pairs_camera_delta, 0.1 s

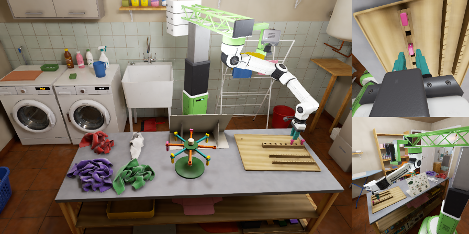R 811 133 1544, 0 83 56, -2 56 -83, 26. Base. Camera 1074, 0 -83 -56

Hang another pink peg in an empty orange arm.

position x=-1 y=+11 z=+6
